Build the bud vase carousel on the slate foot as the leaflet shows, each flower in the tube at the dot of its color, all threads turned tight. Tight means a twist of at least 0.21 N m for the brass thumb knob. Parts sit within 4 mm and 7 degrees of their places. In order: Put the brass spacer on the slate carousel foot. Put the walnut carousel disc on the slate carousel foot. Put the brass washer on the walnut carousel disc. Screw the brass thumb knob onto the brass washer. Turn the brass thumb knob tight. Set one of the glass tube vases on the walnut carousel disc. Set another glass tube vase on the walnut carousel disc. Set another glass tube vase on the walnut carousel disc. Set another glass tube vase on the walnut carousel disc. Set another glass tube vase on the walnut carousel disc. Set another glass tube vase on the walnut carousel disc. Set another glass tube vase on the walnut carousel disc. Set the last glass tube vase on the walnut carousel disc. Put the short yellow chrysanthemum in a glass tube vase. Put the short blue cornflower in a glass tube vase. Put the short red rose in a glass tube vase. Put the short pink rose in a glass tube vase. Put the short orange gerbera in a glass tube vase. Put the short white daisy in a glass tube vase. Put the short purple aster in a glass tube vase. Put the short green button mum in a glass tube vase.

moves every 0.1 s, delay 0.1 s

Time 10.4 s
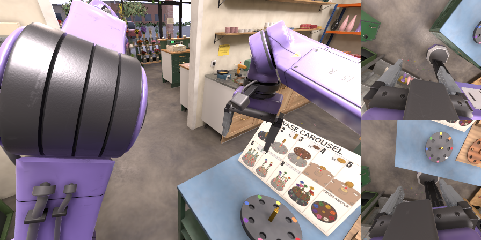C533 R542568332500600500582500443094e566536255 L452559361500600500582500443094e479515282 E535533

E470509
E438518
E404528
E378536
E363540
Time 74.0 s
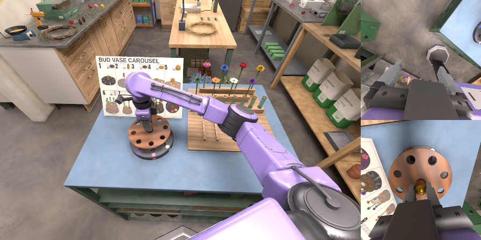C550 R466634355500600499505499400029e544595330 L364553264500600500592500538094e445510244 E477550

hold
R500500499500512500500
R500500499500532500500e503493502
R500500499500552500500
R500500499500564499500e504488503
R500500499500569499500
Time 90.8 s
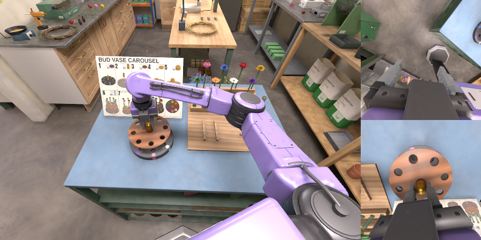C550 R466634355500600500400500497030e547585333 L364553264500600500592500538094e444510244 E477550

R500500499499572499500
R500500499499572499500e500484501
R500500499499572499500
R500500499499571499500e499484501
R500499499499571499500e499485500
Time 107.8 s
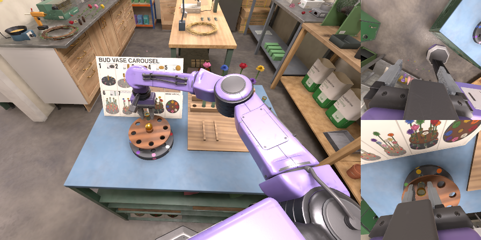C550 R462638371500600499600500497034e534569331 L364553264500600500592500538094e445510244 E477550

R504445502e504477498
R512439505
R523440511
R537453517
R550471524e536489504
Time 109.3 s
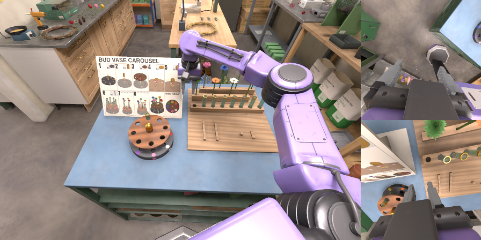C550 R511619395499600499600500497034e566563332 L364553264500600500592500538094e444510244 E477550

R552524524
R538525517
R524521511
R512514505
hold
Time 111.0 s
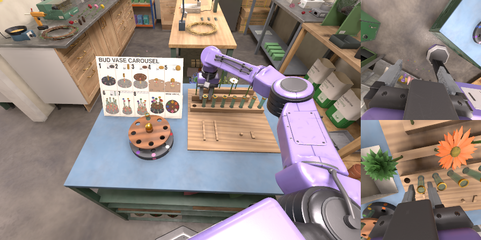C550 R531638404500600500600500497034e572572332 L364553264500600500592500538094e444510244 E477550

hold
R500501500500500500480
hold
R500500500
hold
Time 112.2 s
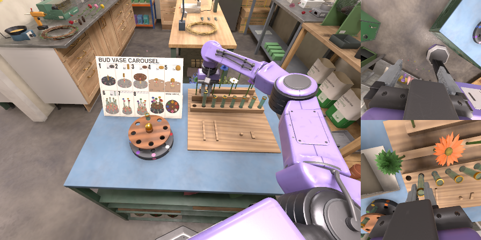C550 R531629404500600500600500497019e572569331 L364553264500600500592500538094e444510244 E477550

R467443482
R453455476
R443468472
R437479469e476486501
R435487467e472490502
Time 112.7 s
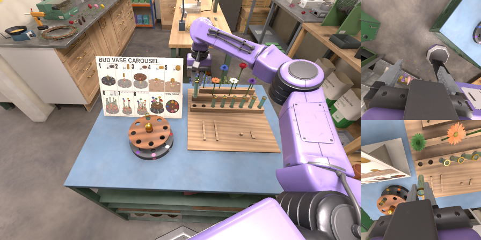C550 R515610397500600500600500497019e568560331 L364553264500600500592500538094e444510244 E477550

R434490466e469491502
R433492465e466491500
R433492466e462491499
R433493466e459492498
R433493466e456493496
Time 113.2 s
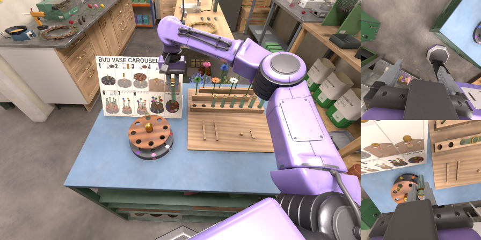C550 R489606383500600500600500497019e556556331 L364553264500600500592500538094e444510244 E477550

R433494466e453494493
R433497466e450497491
R434502467e448502489
R439515469
R447528472
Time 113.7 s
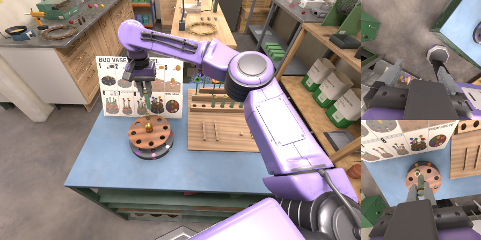C550 R463605371500600500600500497019e537554328 L364553264500600500592500538094e445510244 E477550

R463535480
R478535488
R491525495
R497515498
hold
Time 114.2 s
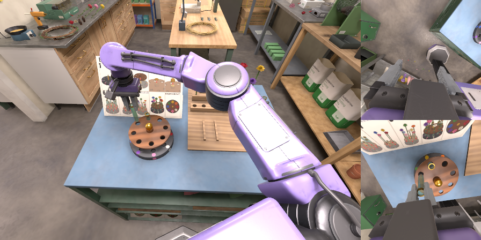C550 R451616364500600500600500497019e526559326 L364553264500600500592500538094e445510244 E477550

hold
hold
hold
hold
hold
R500506501499501500500
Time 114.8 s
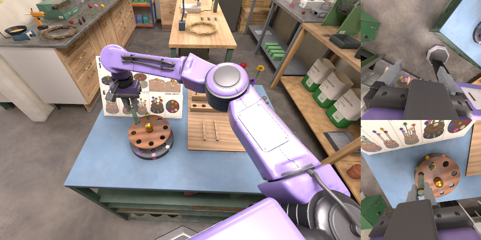C550 R451617364500600500600500497019e526559326 L364553264500600500592500538094e445510244 E477550

R500512501
R500519501e500512502
R500522501e501513503
R500529500e502515503
R500535500e500517503
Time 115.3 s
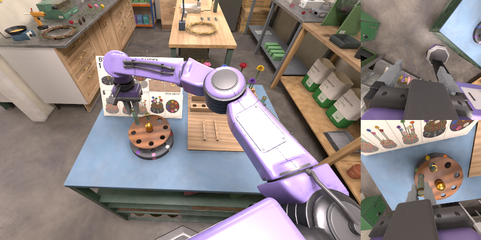C550 R451623364500600499600500496019e526562326 L364553264500600500592500538094e445510244 E477550

R500534500
R500530500
R500524500
R500520499
R500513500
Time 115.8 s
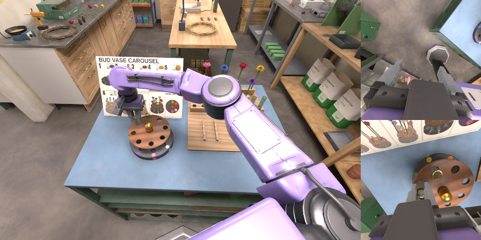C550 R451635364500600499600500496019e525568327 L364553264500600500592500538094e445510244 E477550

hold
R500503500
hold
hold
hold
R500500500500500500515
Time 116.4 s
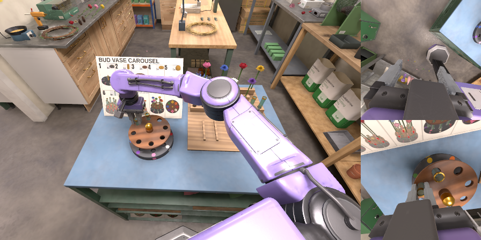C550 R451638364500600499600500496019e525569327 L364553264500600500592500538094e444510244 E477550

hold
hold
hold
R500491500
R500476500
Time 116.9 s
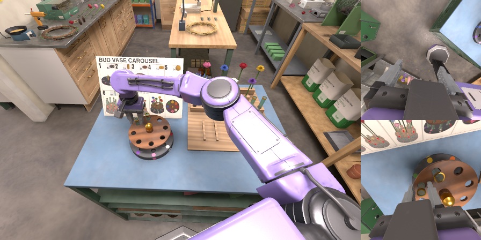C550 R451638364500600499600500496034e525569327 L364553264500600500592500538094e445510244 E477550

R502458500e504483500
R504444501
R512438505
R524439510
R538451516
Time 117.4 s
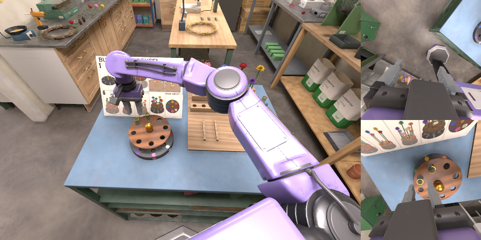C550 R453620365500600500600500496034e527562327 L364553264500600500592500538094e445510244 E477550

R552468521e544484509
R561486525e551493511
R565499527e555501510
R566508528e553505508
R566512528e550507505
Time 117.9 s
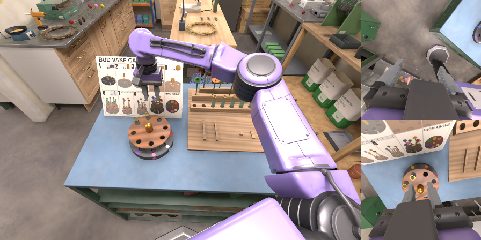C550 R473610374499600500600501496034e543556330 L364553264500600500592500538094e444510244 E477550

R566514527e548509503
R566514527e545510501
R566514527e543512499
R567514528
R567514528
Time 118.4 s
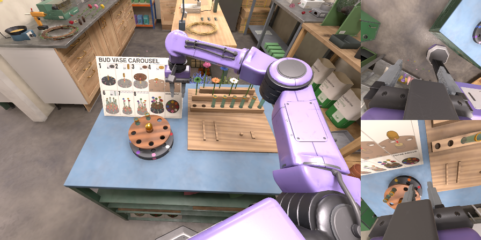C550 R499616385499600499600501496034e562559332 L364553264500600500592500538094e444510244 E477550

R567514528
R566514527e530512494
R566514527e526513495
R565515527501500499500e523514495
R564517527e518512496
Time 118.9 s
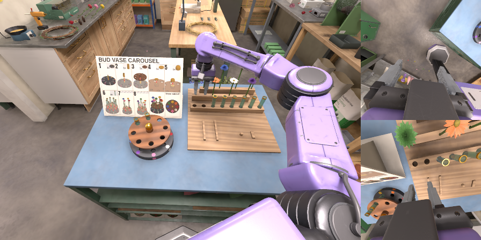C550 R525621396500600499600500496034e575564330 L364553264500600500592500538094e444510244 E477550

R555520523e514512496
R541522516e509511498
R525520510e505510499
R513513505
hold
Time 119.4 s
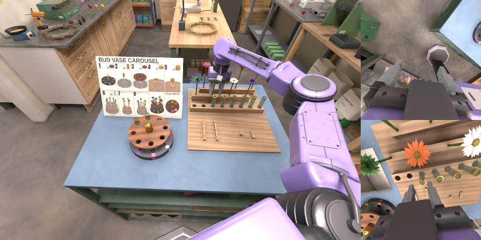C550 R543629403500600500600500496034e580568329 L364553264500600500592500538094e444510244 E477550

hold
hold
hold
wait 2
R500510500
R500519500
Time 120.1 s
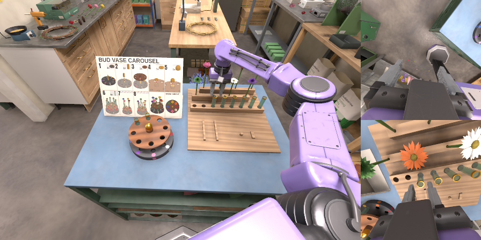C550 R544630404500600500600500496034e581569329 L364553264500600500592500538094e444510244 E477550

R500526499
R500526500
R500518500
hold
hold
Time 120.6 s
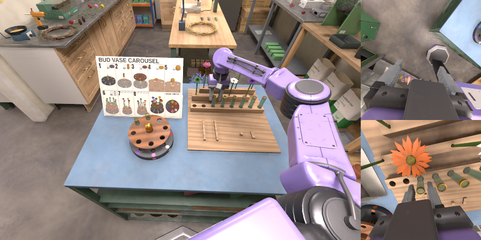C550 R544639403500600500600500496034e580572329 L364553264500600500592500538094e444510244 E477550

R500501499500500500480
hold
hold
R500500500
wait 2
R500484500
R499467500
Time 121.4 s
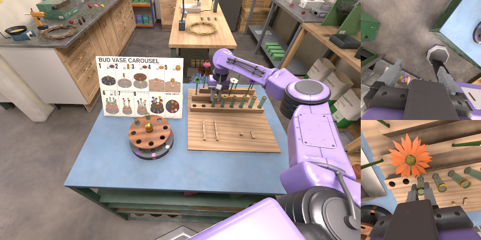C550 R544639403500600500600500496019e580572329 L364553264500600500592500538094e444510244 E477550

R493450497e502483497
R484443491e500482498
R468449483
R454460477
R443474472
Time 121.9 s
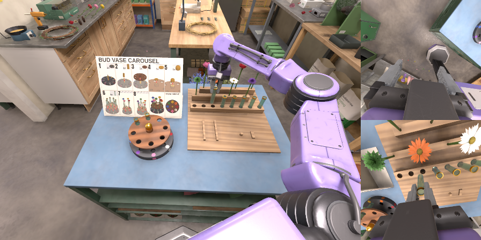C550 R540622401500600500600500496019e581566328 L364553264500600500592500538094e444510244 E477550

R437485469
R435492467e480489504
R434495466e477493505
R434497466e473494506
R434497466e470493505
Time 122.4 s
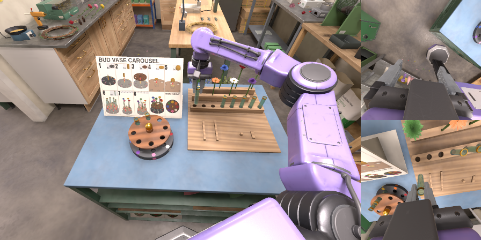C550 R516615390501600500600499496019e574560329 L364553264500600500592500538094e445510244 E477550

R434498466e465492505
R434497466e462493504
R434498467
R437499468
R448504473
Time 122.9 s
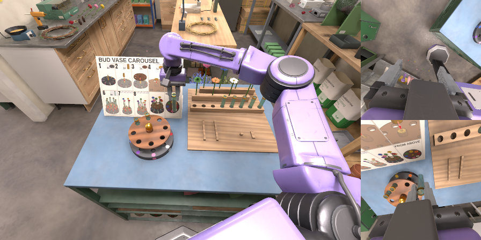C550 R490614377501600500600499496019e560558331 L364553264500600500592500538094e445510244 E477550

R462508480
R478508489
R489506495
R496503498
hold
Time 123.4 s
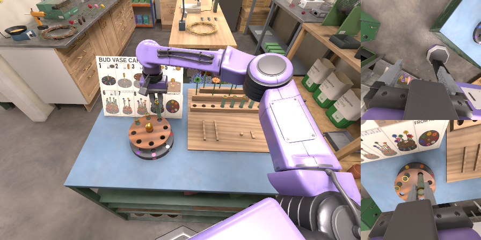C550 R476617369500600500600500496019e550556331 L364553264500600500592500538094e445510244 E477550

hold
hold
hold
hold
R501506500e502507502
R501512500
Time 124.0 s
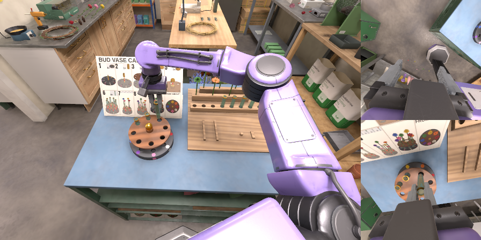C550 R475617369500600500600500496019e549557331 L364553264500600500592500538094e445510244 E477550

R501519500
R501522500
R501530500
R500535500
R500535500e500518503
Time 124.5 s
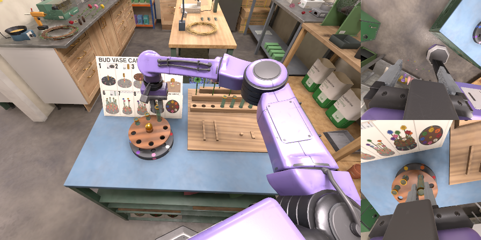C550 R475625369500600500600500496019e550560332 L364553264500600500592500538094e445510244 E477550

R500530500
R500524500
R500520500
R501514499
hold
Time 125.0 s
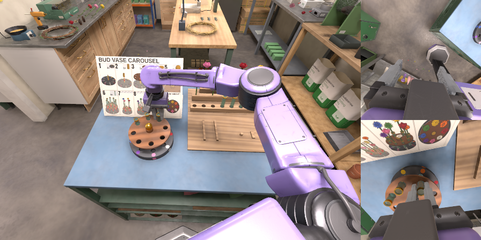C550 R475636369500600500600500496019e549566333 L364553264500600500592500538094e444510244 E477550

hold
hold
R500500500
hold
R500500500499499500515
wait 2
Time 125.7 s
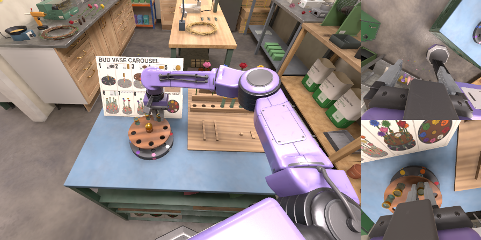C550 R475637369500600500600500497021e549567333 L364553264500600500592500538094e445510244 E477550

R500500500500500500500
R500497500
R500485500
R500468500
R502451501e504480497
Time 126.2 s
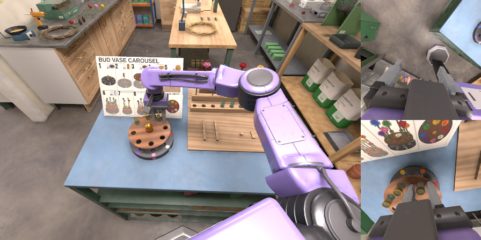C550 R475636369500600499600500497034e549566333 L364553264500600500592500538094e444510244 E477550

R507440503
R518439507
R530444513
R544461519e532486495
R555478523e538496497
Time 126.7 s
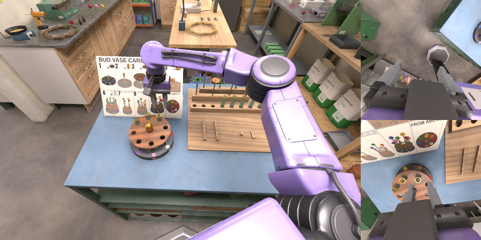C550 R480616371500600500600500497034e554557331 L364553264500600500592500538094e445510244 E477550

R562495526e543505497
R565506527e542510497
R565512527e541512495
R565515527e538513494
R565515527e535513493
